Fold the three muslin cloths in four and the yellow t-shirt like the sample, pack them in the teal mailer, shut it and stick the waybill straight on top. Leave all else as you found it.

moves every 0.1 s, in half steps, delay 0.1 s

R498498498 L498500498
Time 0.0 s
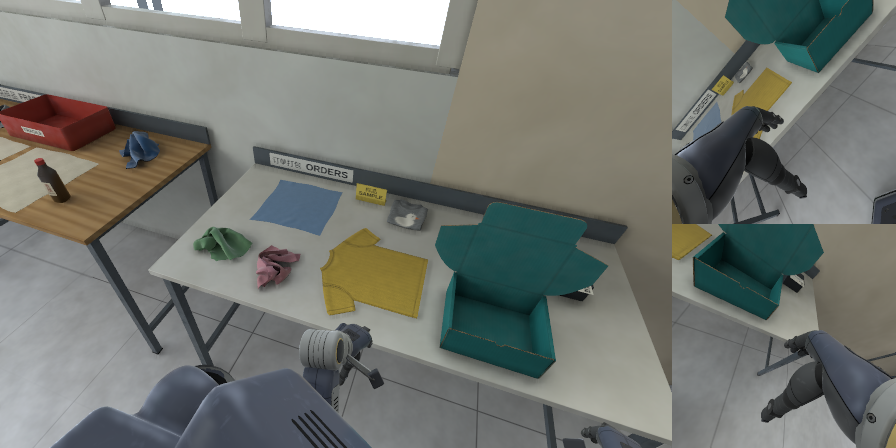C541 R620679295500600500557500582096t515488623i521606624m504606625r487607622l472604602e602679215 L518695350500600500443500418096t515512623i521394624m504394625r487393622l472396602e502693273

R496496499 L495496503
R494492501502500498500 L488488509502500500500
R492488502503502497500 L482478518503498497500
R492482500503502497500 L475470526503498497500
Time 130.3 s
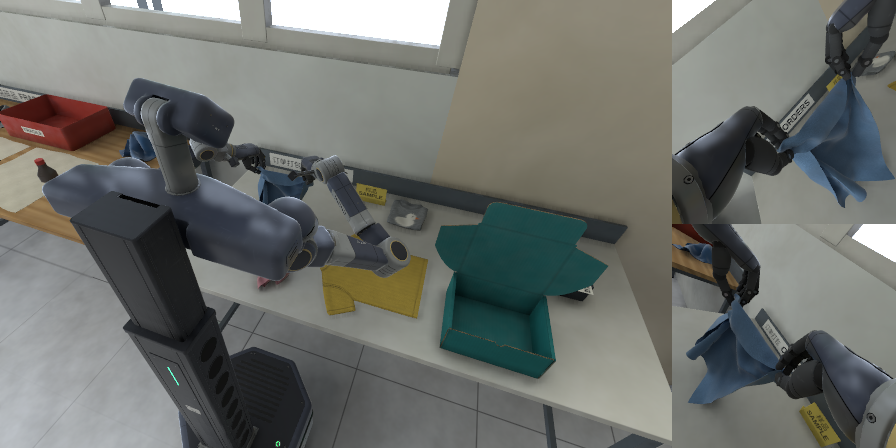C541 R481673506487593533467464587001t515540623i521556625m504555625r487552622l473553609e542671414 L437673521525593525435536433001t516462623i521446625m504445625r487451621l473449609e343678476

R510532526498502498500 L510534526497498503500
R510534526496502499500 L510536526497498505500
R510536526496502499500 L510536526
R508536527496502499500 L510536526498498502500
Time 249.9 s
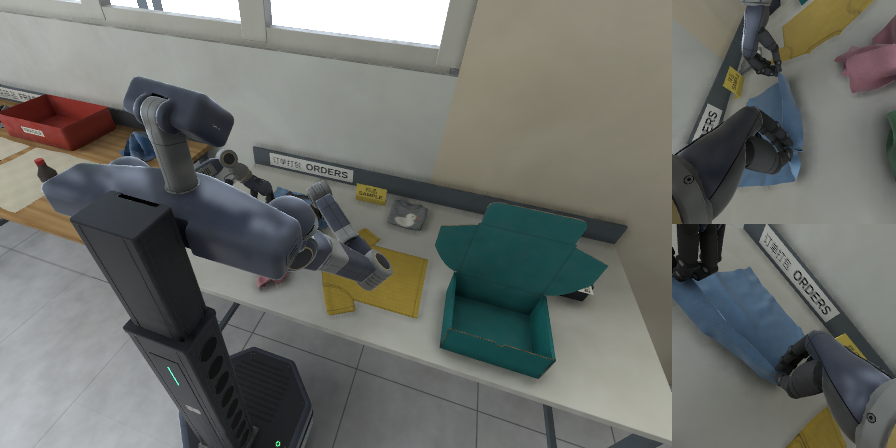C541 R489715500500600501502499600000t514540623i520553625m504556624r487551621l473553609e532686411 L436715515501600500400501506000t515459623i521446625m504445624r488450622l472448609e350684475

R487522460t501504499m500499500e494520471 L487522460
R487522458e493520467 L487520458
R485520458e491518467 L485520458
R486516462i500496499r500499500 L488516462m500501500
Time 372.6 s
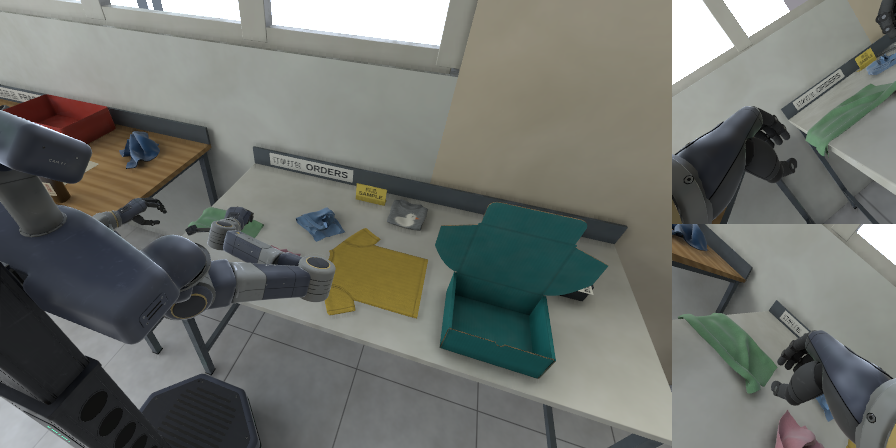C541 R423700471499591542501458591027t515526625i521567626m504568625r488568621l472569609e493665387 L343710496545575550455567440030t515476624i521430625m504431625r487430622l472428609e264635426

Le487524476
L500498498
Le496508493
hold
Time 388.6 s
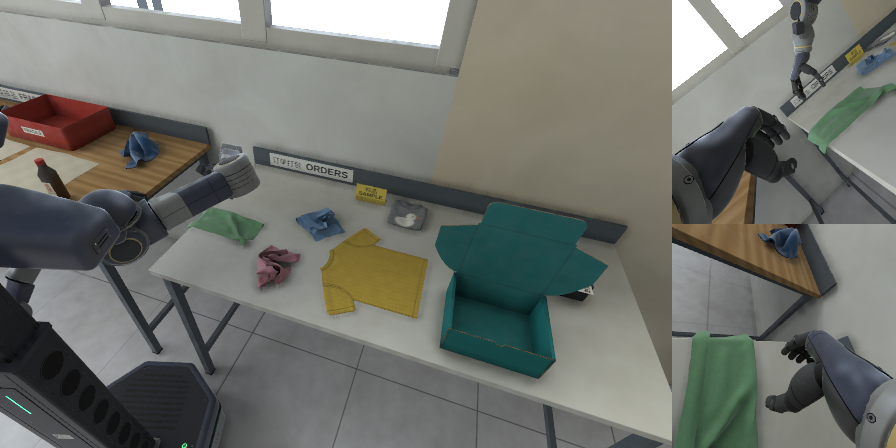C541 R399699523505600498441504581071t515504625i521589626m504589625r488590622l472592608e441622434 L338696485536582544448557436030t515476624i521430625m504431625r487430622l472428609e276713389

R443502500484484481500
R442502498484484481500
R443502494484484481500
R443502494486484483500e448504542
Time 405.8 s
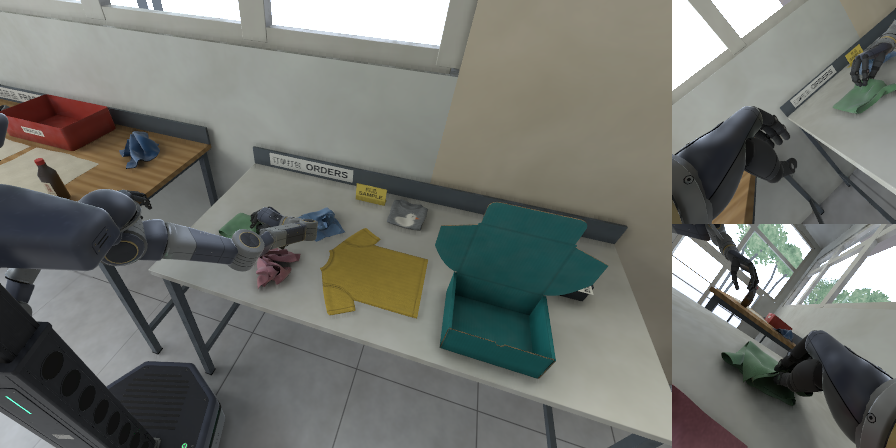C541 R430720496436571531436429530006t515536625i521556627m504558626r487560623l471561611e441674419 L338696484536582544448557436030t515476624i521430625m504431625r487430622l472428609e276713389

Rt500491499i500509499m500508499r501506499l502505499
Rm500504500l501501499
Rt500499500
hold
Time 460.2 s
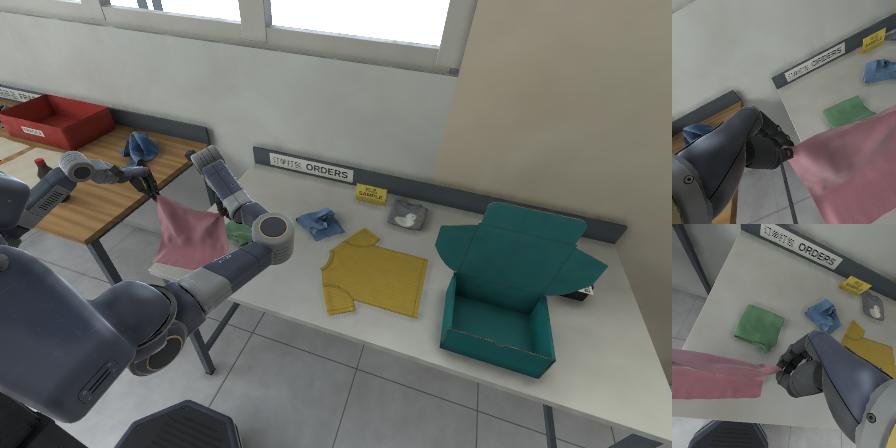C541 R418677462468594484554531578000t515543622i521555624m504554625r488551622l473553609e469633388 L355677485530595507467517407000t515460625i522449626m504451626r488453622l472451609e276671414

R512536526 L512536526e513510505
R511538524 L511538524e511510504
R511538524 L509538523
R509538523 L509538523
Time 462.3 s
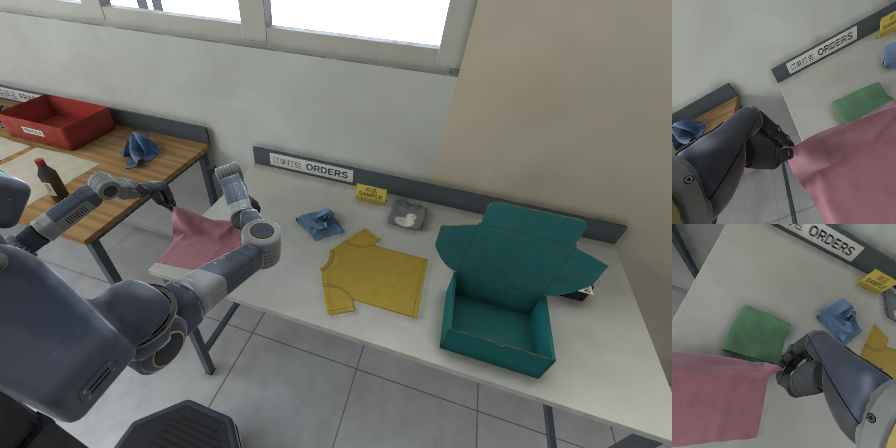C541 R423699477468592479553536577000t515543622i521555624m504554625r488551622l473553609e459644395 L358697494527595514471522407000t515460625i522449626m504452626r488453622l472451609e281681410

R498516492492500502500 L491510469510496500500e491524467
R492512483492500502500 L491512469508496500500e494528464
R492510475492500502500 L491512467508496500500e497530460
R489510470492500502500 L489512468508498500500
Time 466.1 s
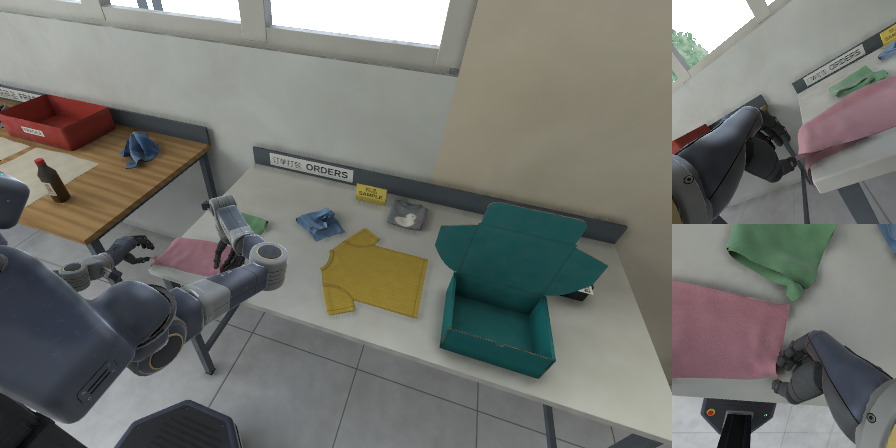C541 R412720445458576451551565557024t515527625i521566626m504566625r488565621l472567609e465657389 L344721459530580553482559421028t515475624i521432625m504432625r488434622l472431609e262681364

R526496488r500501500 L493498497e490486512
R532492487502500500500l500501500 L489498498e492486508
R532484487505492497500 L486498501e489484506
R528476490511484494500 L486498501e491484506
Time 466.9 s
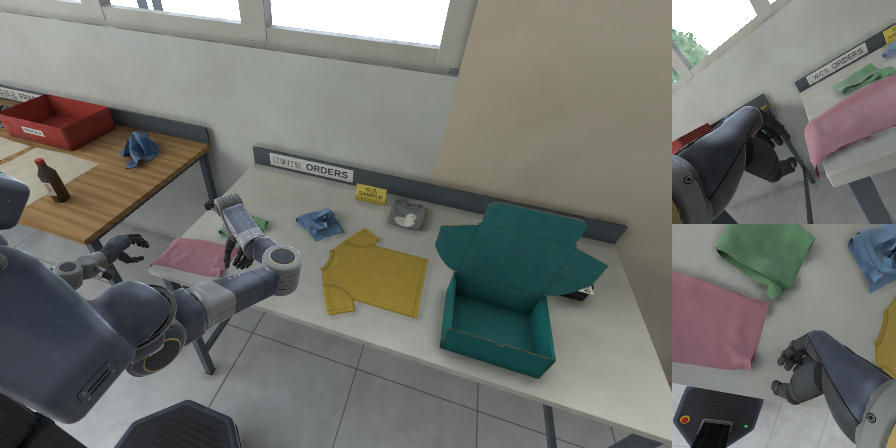C541 R423712441470584454545555570025t515527625i521566626m504566625r488567622l473569609e475651382 L338720459530580553482559421028t515475624i521432625m504432625r488431622l473430610e257674367

R515468495513480495500 L490494502498500500500e489478517
R517472494512478497500 L492494502496500501500e489474523
R517474492512478499500 L494494501e490478521
R517474494512478499500 L495492503496500501500e494482518
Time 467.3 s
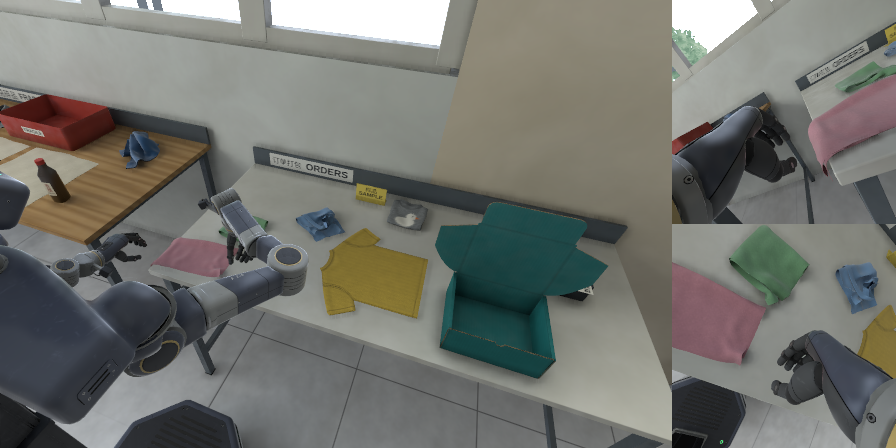C541 R427706441480588458537547580025t515527625i521566626m504566625r488567622l473569609e478648379 L337720460530580551481558420028t515475624i521432625m504432625r488431622l473430610e255670369

R515476493510478500500 L493490504e493480516
R515476493510478500500 L494490501496500501500e493478516
R515476493512478499500 L495490503e494478518
R515476495512478499500 L495488503498500500500e494478520
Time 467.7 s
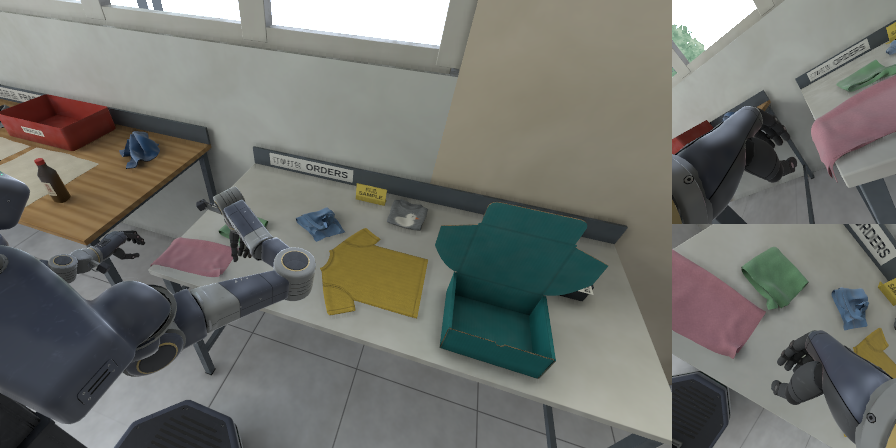C541 R431700440488592464521538590025t515527625i521566626m504566625r488567622l473569609e483646373 L335718461530582549481555419028t515475624i521432625m504432625r488431622l473430610e253664373

R513478495510478500500 L495486503497500503500e494476520
R513478493510478500500 L495486505497500503500e494476520
R515480493512480499500 L495486505496500501500e496474519
R513480493512478499500 L497486505e496474521
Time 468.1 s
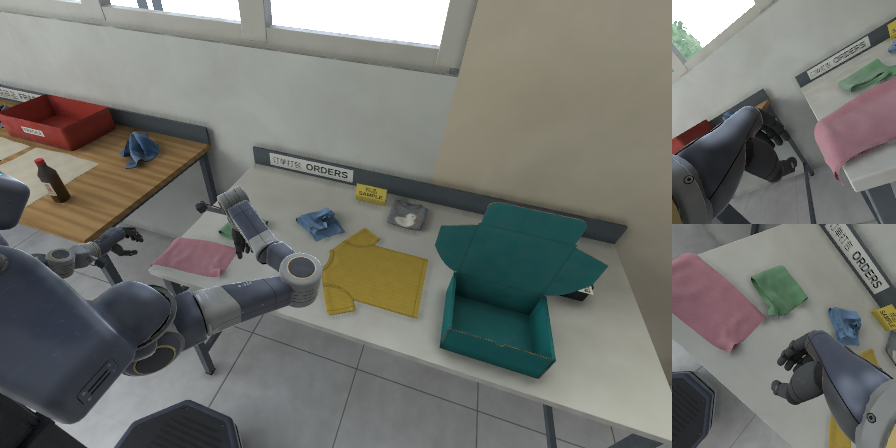C541 R434696439494595470505530595025t515527625i521566626m504566625r488567622l473569609e487645368 L334715463528584547480553417028t515475624i521432625m504432625r488431622l473430610e252659377

R511482494512478499500 L497484505496500501500e496472521
R511484495512478499500 L497484507e497470523
R511484495510478500500 L499482506498500500500e500468527
R511484494510478500500 L499480506496500501500e498470521
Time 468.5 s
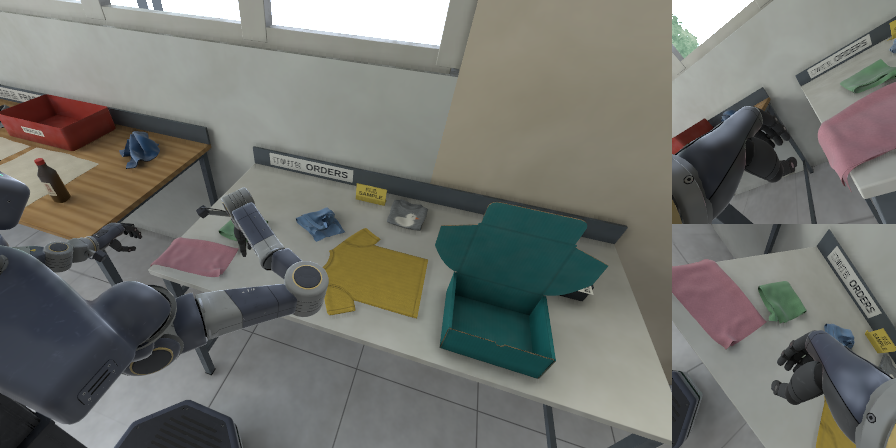C541 R437692439499598479489521597025t515527625i521566626m504566625r488567622l473569609e490646362 L333712464528585545480551416028t515475624i521432625m504432625r488431622l473430610e251652382

R509486494512480499500 L500480508496500501500
R507488494512480499500 L500480508
R507490496510480500500e508504480 L501482506498500500500
R507492496508482500500 L501484506496500501500
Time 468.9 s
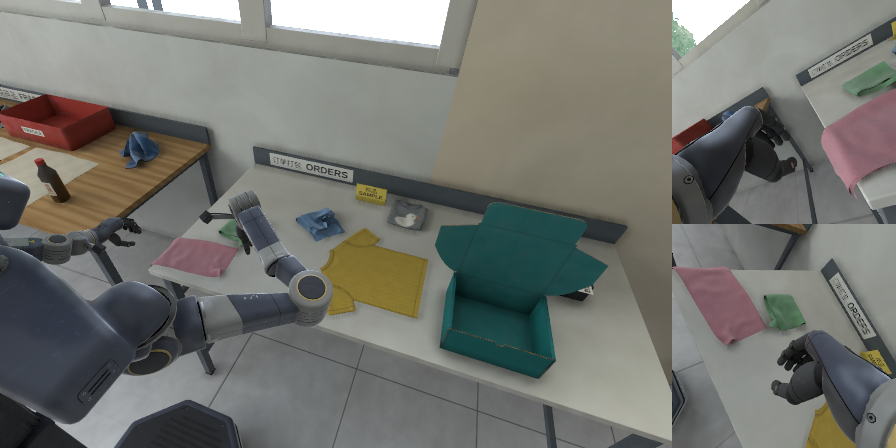C541 R439690438502599486475514596025t515527625i521566626m504566625r488567622l473569609e491647358 L333709466528586543480549415028t515475624i521432625m504432625r488431622l473430610e251648384

R505496497506488501500 L501486504
R503498497504492501500 L500490502
hold
hold
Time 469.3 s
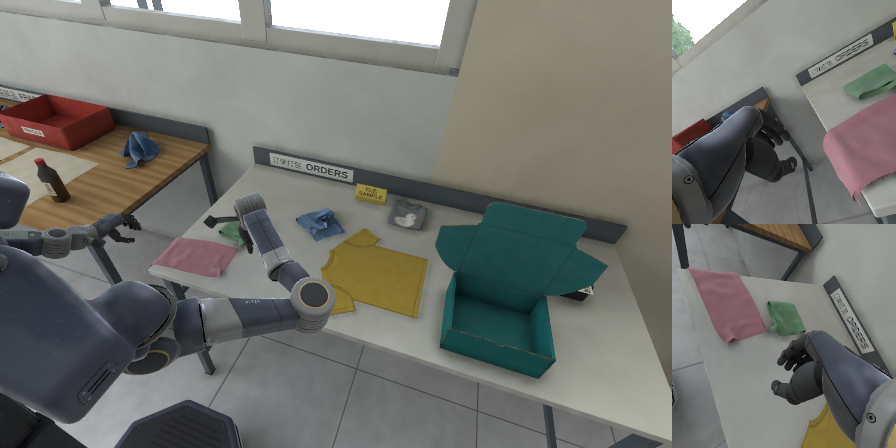C541 R440689438503600491466509593025t515527625i521566626m504566625r488567622l473569609e492648355 L334706467528587541480547414028t515475624i521432625m504432625r488431622l473430610e251643387

hold
R500498498
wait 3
L498498500
L498498502500498502500e498502502
L498494509501498504500e501504506
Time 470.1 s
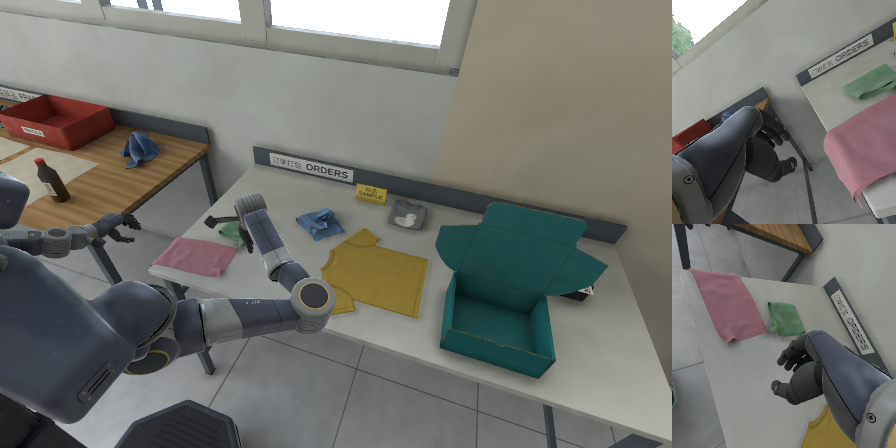C541 R440688438503600491465509593025t515527625i521566626m504566625r488567622l473569609e492648355 L333706467528587541480547414028t515475624i521432625m504432625r488431622l473430610e251643387

L499488515501498506500e505504511
L498484521504496507500e505510511
L497484523502496510500e505514511
L497482525501496512500e508514517
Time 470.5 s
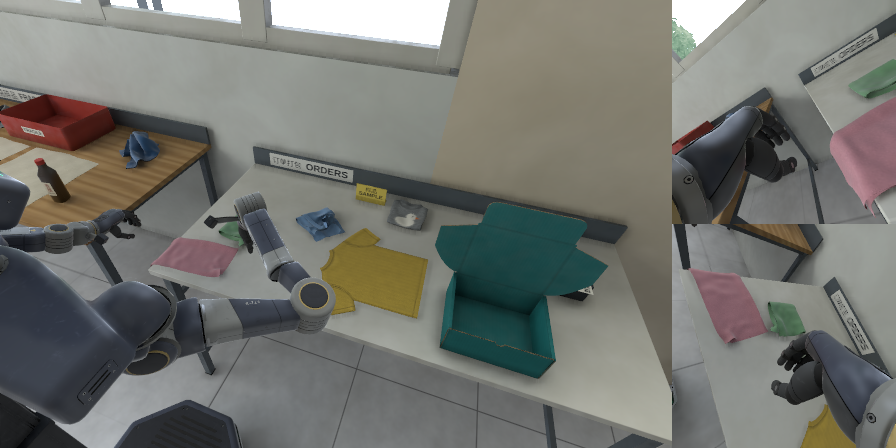C541 R440688438503600491465509593025t515527625i521566626m504566625r488567622l473569609e492648355 L333704471523587543480547414028t515475624i521432625m504432625r488431622l473430610e252644388

L500480527501496514500e508518519
L501480524497496515500e509518521
L504482520493500516500e511518522
L509482514491504516500e513520524
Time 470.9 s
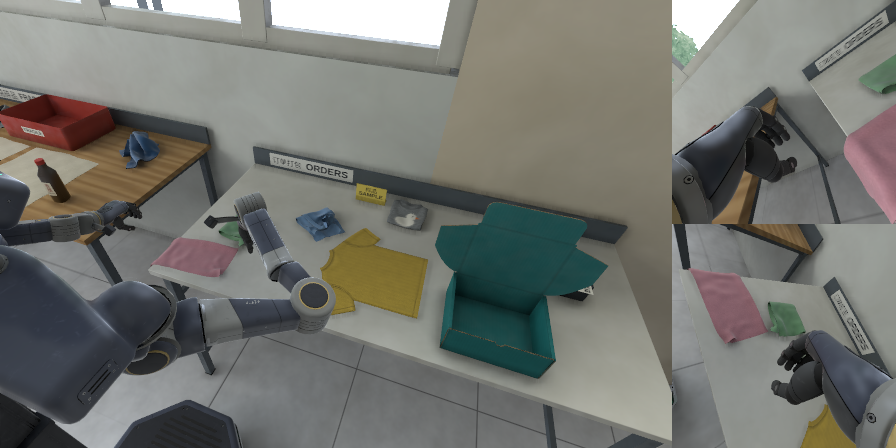C541 R440688438503600491465509593025t515527625i521566626m504566625r488567622l473569609e492648355 L332700477513589543478545413028t515475624i521432625m504432625r488431622l473430610e254648392

L514482507489508515500e513522522
L522482499485514514500e515524523
L531480491482522512500e515522523
L537478484482528510500e515520523
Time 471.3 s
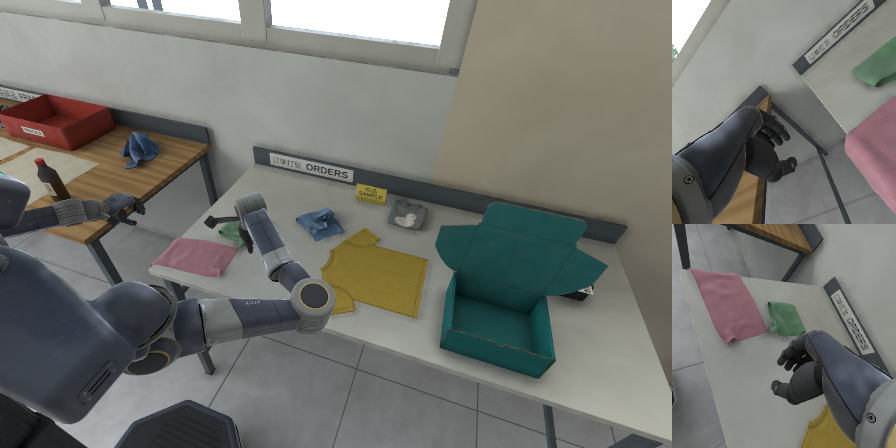C541 R440688438503600491465509593025t515527625i521566626m504566625r488567622l473569609e492648355 L336696479505595532466531411028t515475624i521432625m504432625r488431622l473430610e257653398

L544476476483532508500e517524523
L548474469487538505500e519524522
L549470463488542503500e519524520
L549464461489544498500e516520519
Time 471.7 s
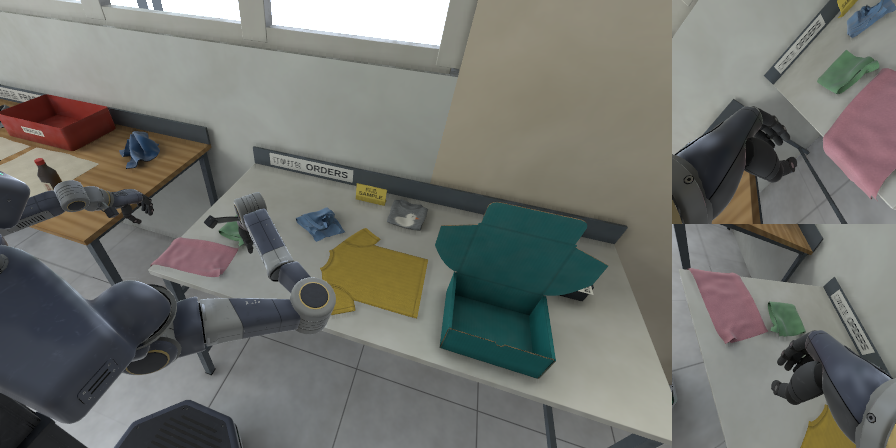C541 R440689438503600491465509593025t515527625i521566626m504566625r488567622l473569609e492649355 L346691473506598519442519421028t515475624i521432625m504432625r488431622l473430610e261659402

L547460461493546495500e516514519
L542460460497544495500e514514515
L537462463500540492500e515516513
L532464466502536491500e512518510
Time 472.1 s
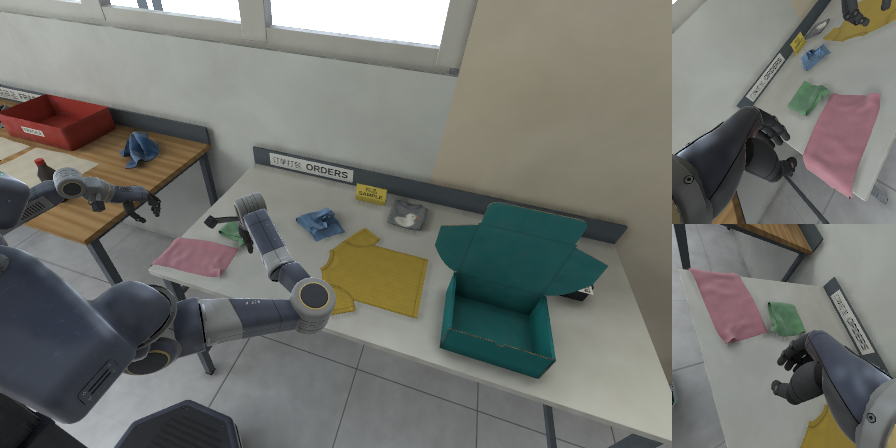C541 R440688438503600491465509593025t515527625i521566626m504566625r488567622l473569609e492648355 L356683464514598512420518443028t515475624i521432625m504432625r488431622l473430610e264662405

L524468470502528491500
L518476478503522493500
L511484485501516496500
L506490490
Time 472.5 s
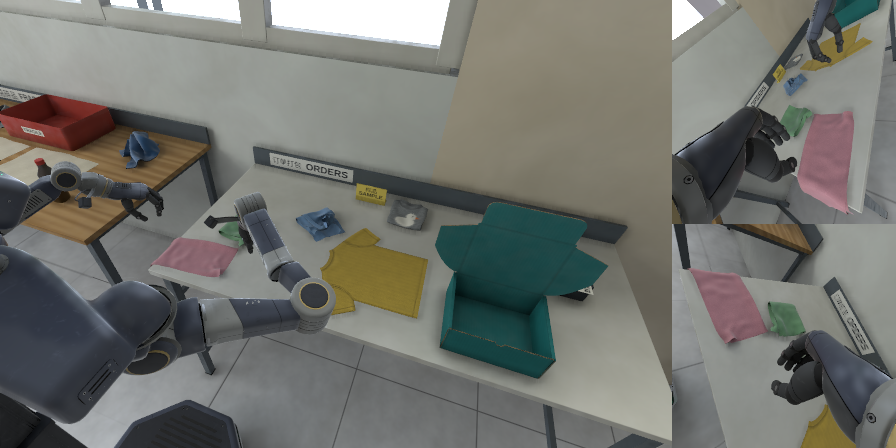C541 R440688438503600491465509593025t515527625i521566626m504566625r488567622l473569609e492648355 L361677459521597510411523461028t515475624i521432625m504432625r488431622l473430610e266663407

L501496496500502498500
hold
hold
hold
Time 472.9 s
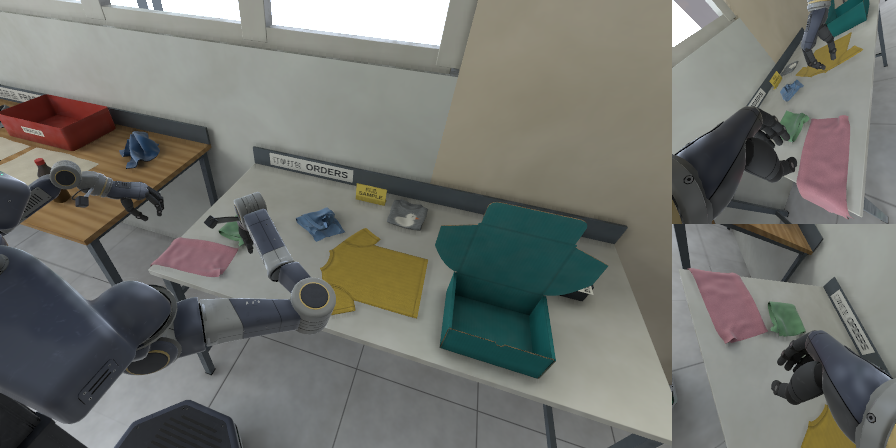C541 R440688438503600491465509593025t515527625i521566626m504566625r488567622l473569609e492648355 L362676458523597509410524463028t515475624i521432625m504432625r488431622l473430610e266664407

B503506505
B508518515
B514532526
B518543535
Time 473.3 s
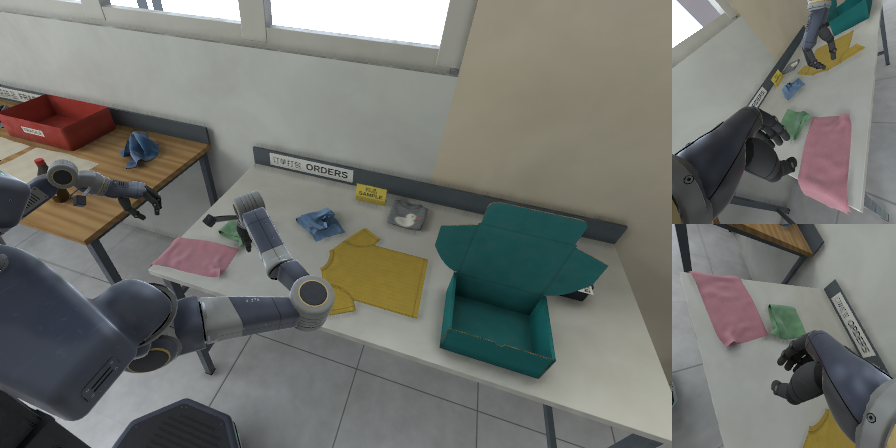C541 R434688443502600492463508592025t515527625i521566626m504566625r488567622l473569609e485649366 L355676460522597510411524460028t515475624i521432625m504432625r488431622l473430610e257664408

B521550541
B521552543
B520548540
R504496491502500500500 B516540533
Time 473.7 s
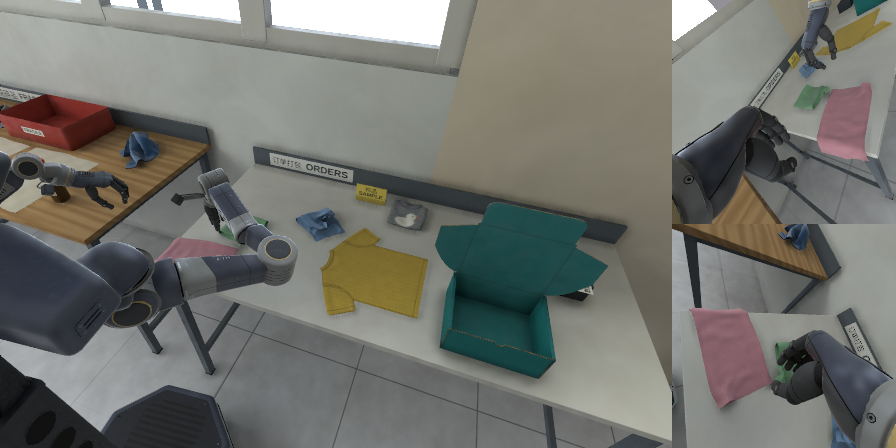C541 R399689468504600492451509587025t515527625i521566626m504566625r488567622l473569609e462648396 L319677475521597512417524449028t515475624i521432625m504432625r488431622l473430610e230664409

B512528524
B506514512
R509500496
hold
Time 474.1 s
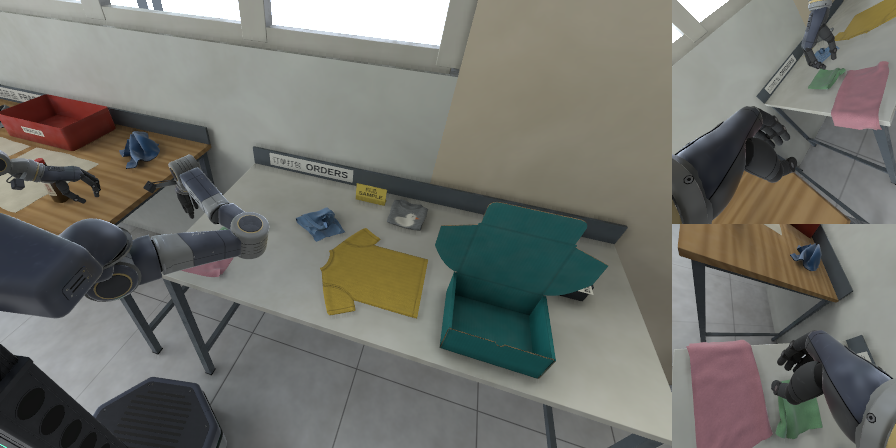C541 R382688476505600492446509584025t515527625i521567626m504566625r488567622l473569609e453648405 L301676479521597513421525444028t515475624i521432625m504432625r488431622l473430610e220664409

hold
hold
hold
hold
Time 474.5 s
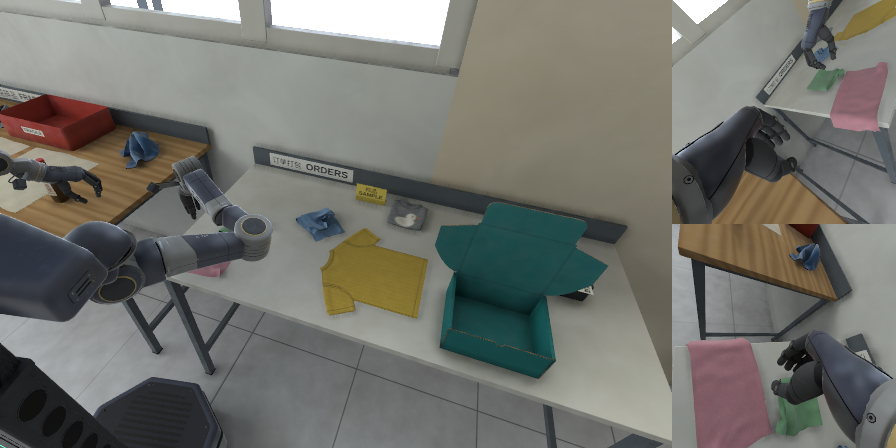C541 R384688476505600493446509584025t515527625i521567626m504566625r488567622l473569609e453648406 L304676478520597514420524445028t515475624i521432625m504432625r488431622l473430610e221664408

hold
hold
R493498495498498498500t500495500i500505500m500506500r500505500l500505500
R483500496495494495500t500487500i500513500m500514500r500513500l500512500
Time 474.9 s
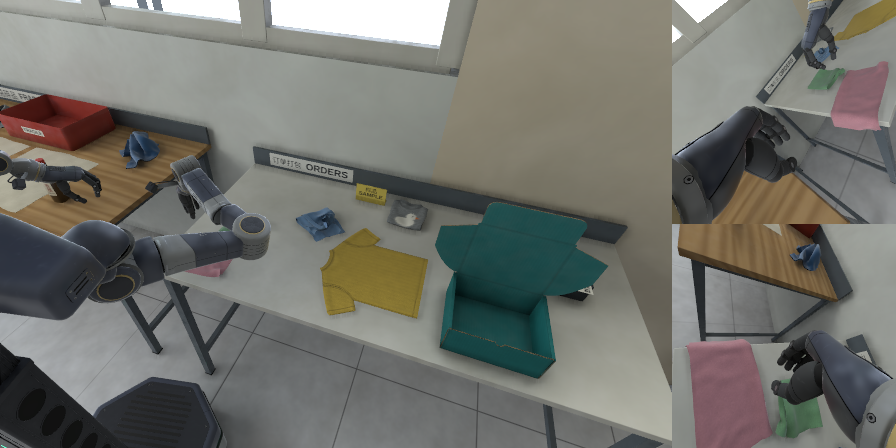C541 R384688476505600492446509584025t515527625i521567626m504566625r488567622l473569609e452648407 L303676479520597514420524445028t515475624i521432625m504432625r488431622l473430610e221664408

R470500494494490491500t500479500i500521500m500520500r500521500l499521499
R463502492492488490500t500479500i500520500m500516501r500518500l500520498
R457502491489486488500m500514500r500514500
R453504490487482487500
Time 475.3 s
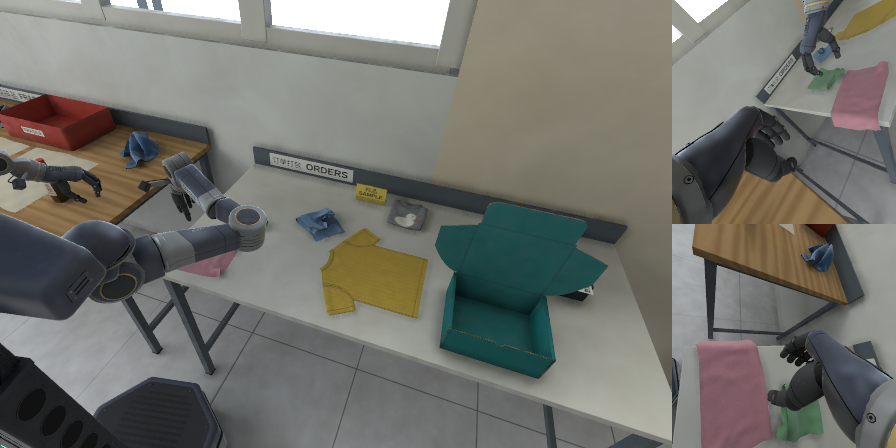C541 R377689475512598487441518579067t515506625i521588626m504586626r488588622l472591608e446645415 L303676479520597514420524445028t515475624i521432625m504432625r488431622l473430610e221664408

R453506490486482485500r500503500
R455508491486482485500e448480550
R457510491486482485500e447480546
R459510491487482487500e446482543
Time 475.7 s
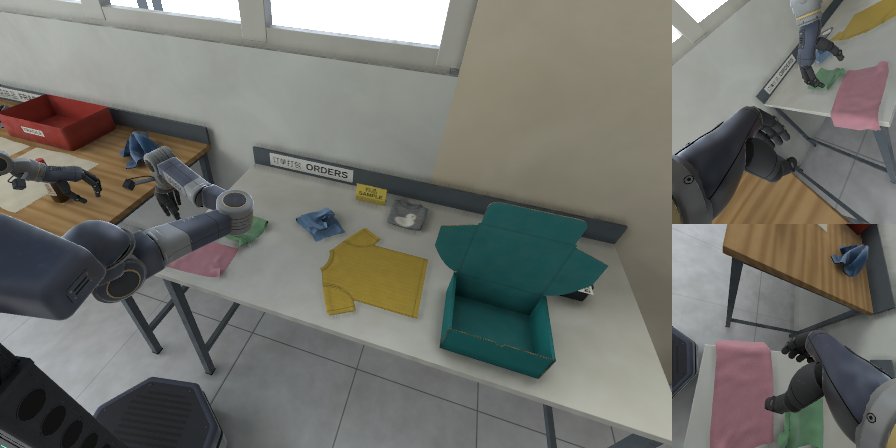C541 R368690473524595480434531569075t515501625i521591626m504592626r488592622l472594607e439642423 L303676479520597514420524445028t515475624i521432625m504432625r488431622l473430610e221664408

R461512492487482487500e443494539
R464514494487482487500e441494538
R466518493486482485500e440494534
R468516495486482485500
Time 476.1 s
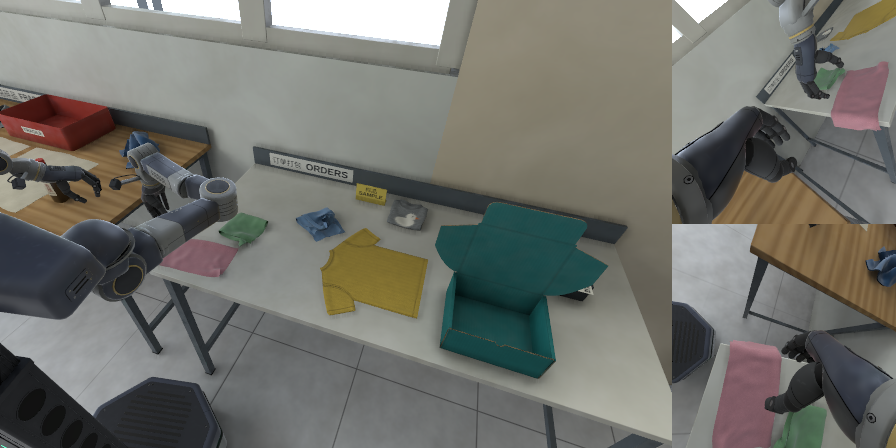C541 R359694471539588474430547553076t515501625i521591626m504592626r488592622l472594607e423639433 L303676479520597514420524445028t515475624i521432625m504432625r488431622l473430610e220664409

R471516496487482487500
R472520496489484486500
R472524496490484482500
R474530495491484479500
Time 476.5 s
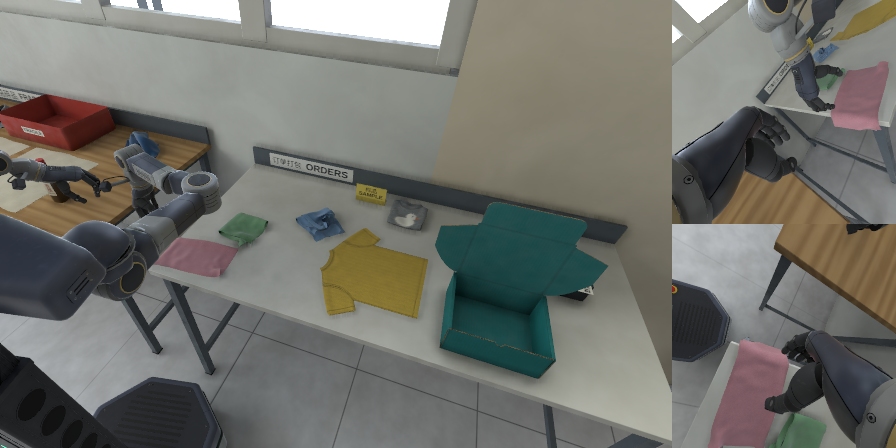C541 R353697471553580471430560538076t515501625i521591626m504592626r488592622l472594607e410640439 L303676479520597514420524445028t515475624i521432625m504432625r488431622l473430610e220664409

R475538497492484481500
R477546497492482481500
R483552496494482481500
R487554497494484481500e437520502
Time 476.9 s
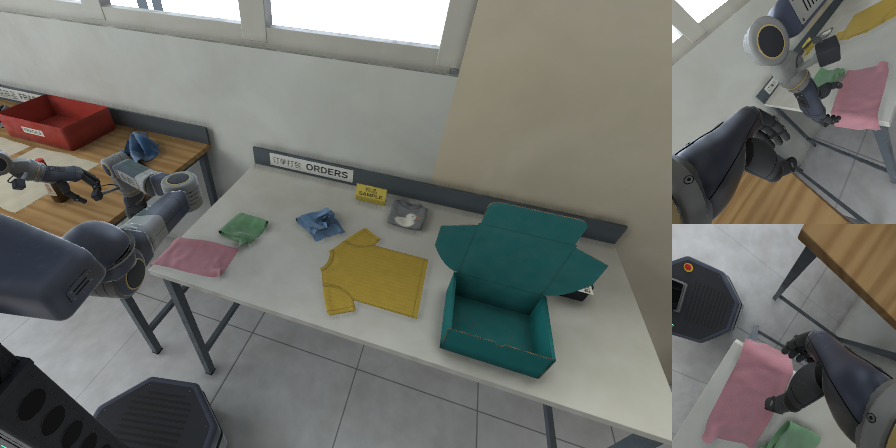C541 R348705471566570473435571526076t515501625i521591626m504592626r488592622l472594607e398642441 L303676479520597514420524445028t515475624i521432625m504432625r488431622l473430610e220664409

R491554496495488485500e445518500
R495554497498492490500
R500552498499496496500
R502546498
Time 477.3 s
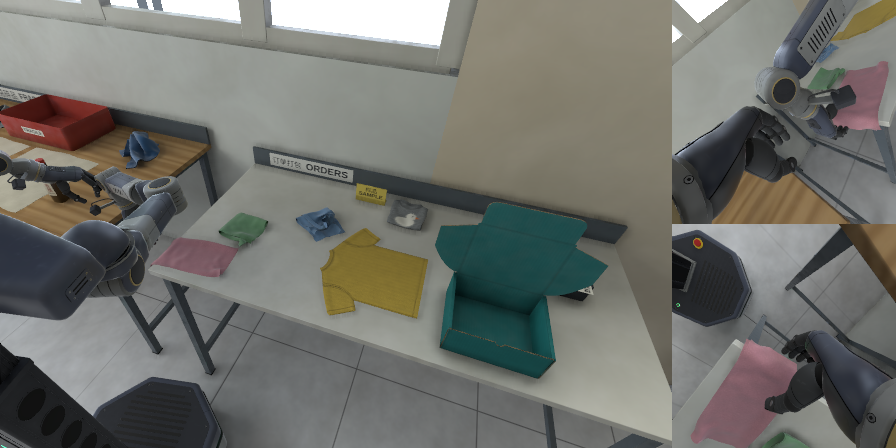C541 R346717471576561477442580518076t515501625i521591626m504592626r488592622l472594607e387647441 L303676479520597514420524445028t515475624i521432625m504432625r488431622l473430610e221664408

R502536498
R502526498
R503516497
R505512497
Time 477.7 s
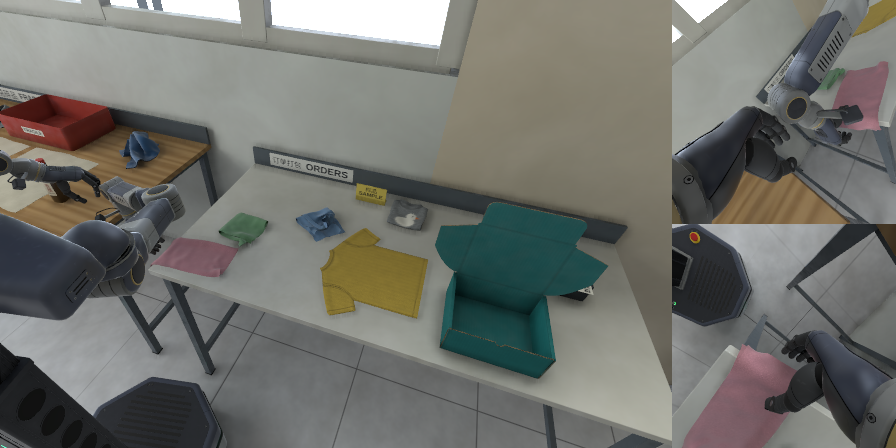C541 R346726471577560477442580517076t515501625i521591626m504592626r488592622l472594607e385653440 L303676479520597514420524445028t515475624i521432625m504432625r488431622l473430610e221664409

R507516496
R511520494
R515518493
R517516492
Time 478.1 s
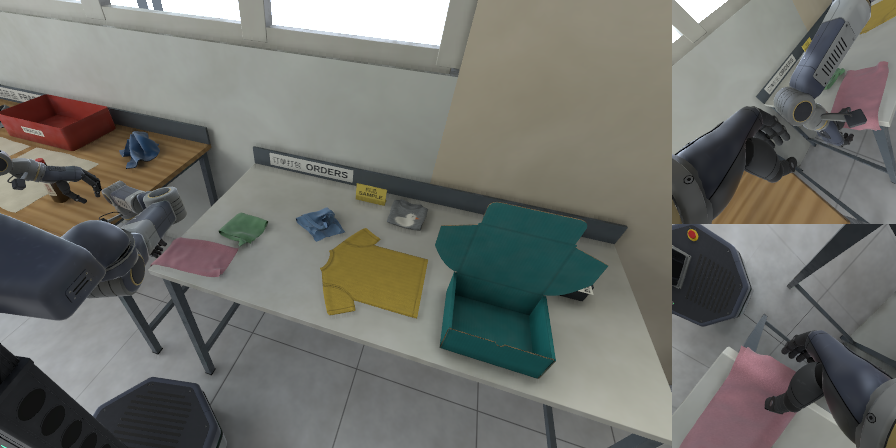C541 R348730470577560477442580517076t515501625i521591626m504592626r488592622l472594607e387655440 L303676479520597514420524445028t515475624i521432625m504432625r488431622l473430610e221664409

R519510492
R523504491
R526500490
R528500490e527494500
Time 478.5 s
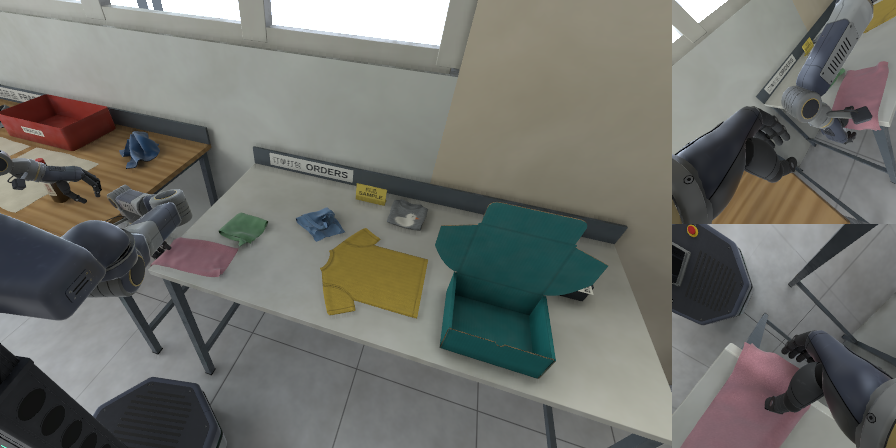C541 R352732469576560477442580517076t515501625i521591626m504592626r488592622l472594607e390656440 L303676479520597514420524445028t515475624i521432625m504432625r488431622l473430610e221664409

R528500490
R524498489
R519498492
R515498495
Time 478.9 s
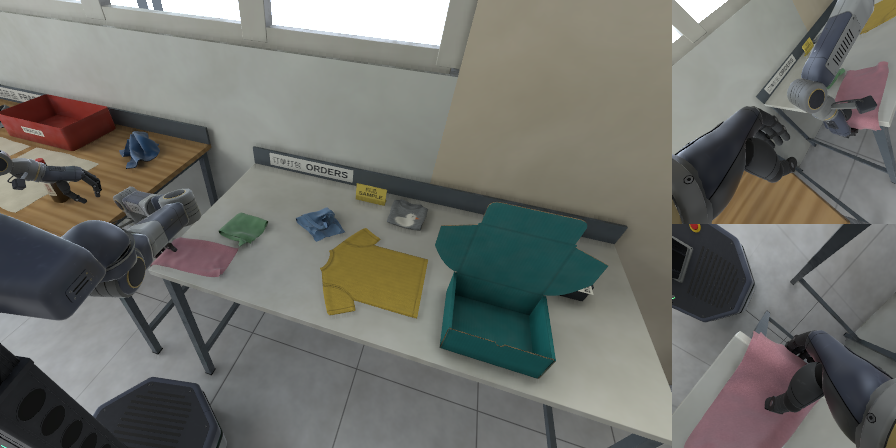C541 R358732467576560477442580517076t515501625i521591626m504592626r488592622l472594607e398655439 L303676479520597514420524445028t515475624i521432625m504432625r488431622l473430610e221664408

hold
R503500497
hold
hold
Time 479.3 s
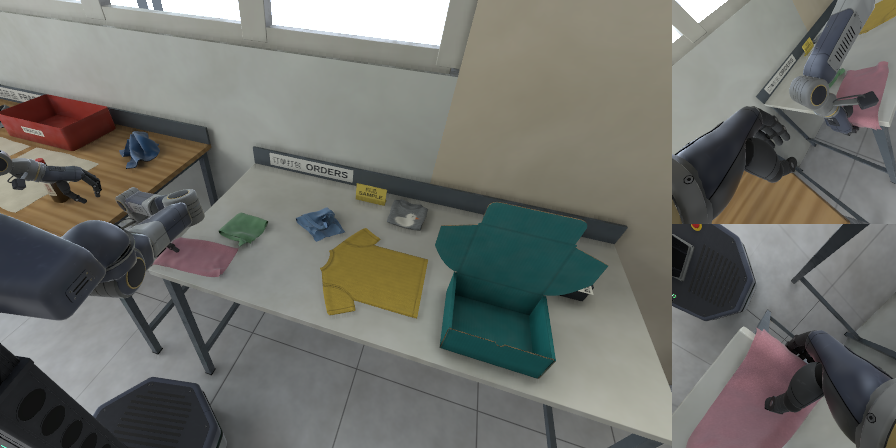C541 R359732466576560477442580517076t515501625i521591626m504592626r488592622l472594607e398655439 L303676479520597514420524445028t515475624i521432625m504432625r488431622l473430610e221664408

R500496498
R500492498
R498490498
R498488500
R496484501
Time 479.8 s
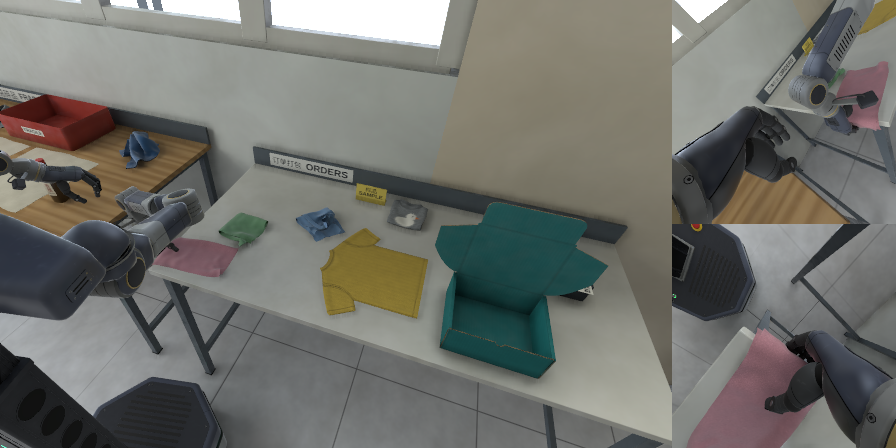C541 R358731466576560477442580517076t515501625i521591626m504592626r488592622l472594607e398654439 L303676479520597514420524445028t515475624i521432625m504432625r488431622l473430610e221664408

R496482499
R496482499
R496482499
R496480499
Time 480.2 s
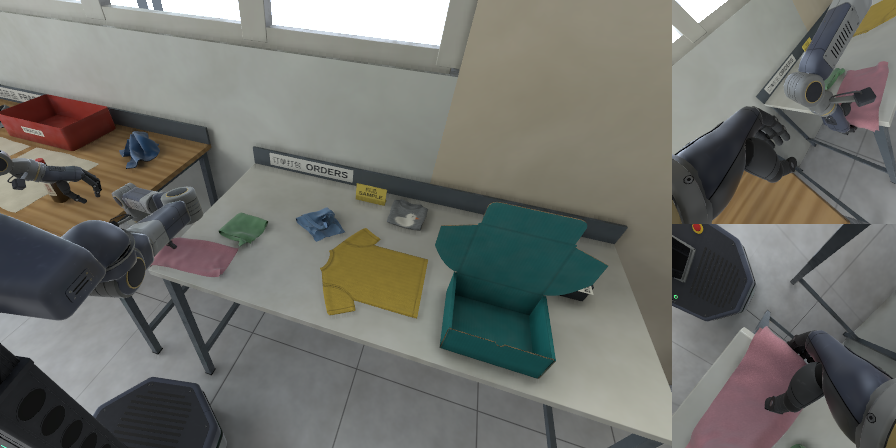C541 R357727467576560477442580517076t515501625i521591626m504592626r488592622l472594607e398652440 L303676479520597514420524445028t515475624i521432625m504432625r488431622l473430610e221664408

R496480499
R498482500
R498482500
R498480498e495484503
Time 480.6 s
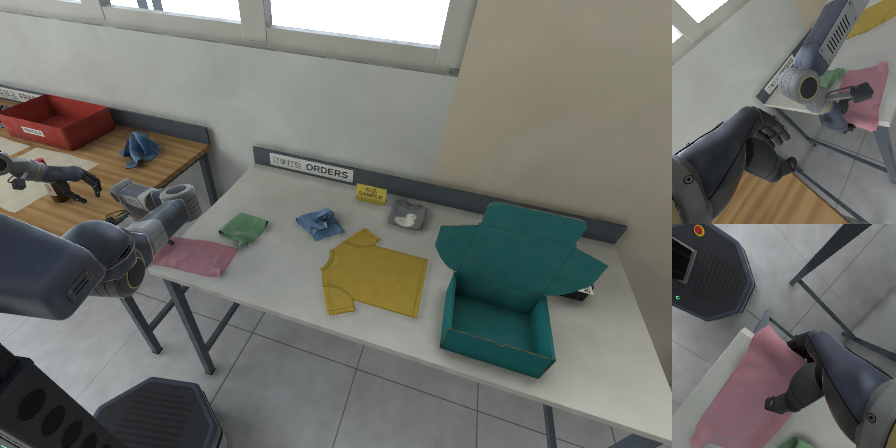C541 R356723467576560477442580517076t515501625i521591626m504592626r488592622l472594607e397651440 L303676479520597514420524445028t515475624i521432625m504432625r488431622l473430610e221664408

R500480498
R500482498
R500486498
R500488500
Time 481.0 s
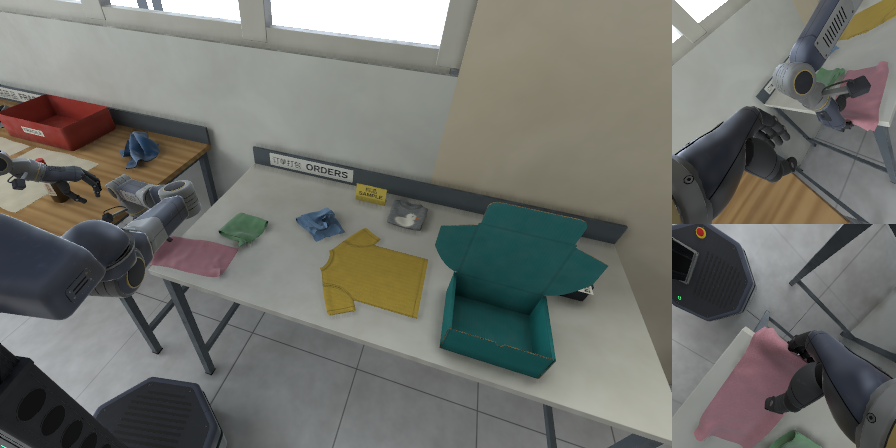C541 R356719467576560477442580517076t515501625i521591626m504592626r488592622l472594607e397648440 L303676479520597514420524445028t515475624i521432625m504432625r488431622l473430610e221664408

R500492500
R502496498
hold
hold
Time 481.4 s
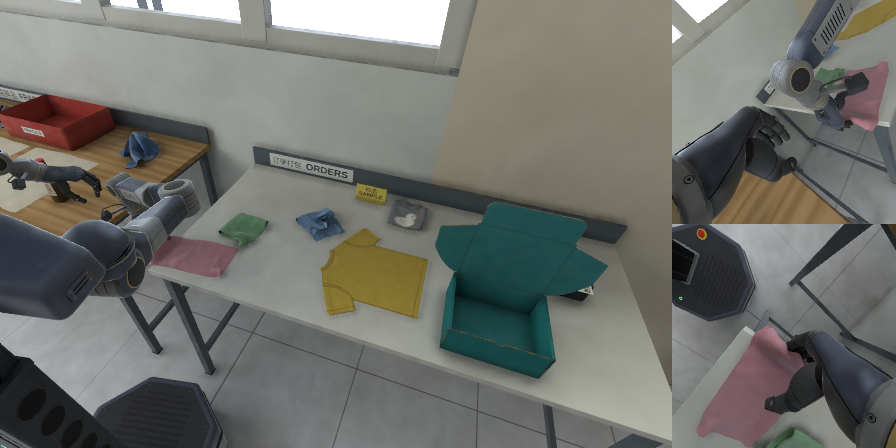C541 R355718468576560477442580517076t515501625i521591626m504592626r488592622l472594607e397648441 L303676479520597514420524445028t515475624i521432625m504432625r488431622l473430610e221664408

hold
R502496498t500507500i500493500m500492500r500492500l500487502
Rt500510500i500490500m500488500r500489500l500483502
R500498498t500510500i500490500m500488500r500489500l500485501
R498500498t500510500i500489500m500488500r500488500l500489500
R498502498t500509500i500489500m500487500r500488500l500489500
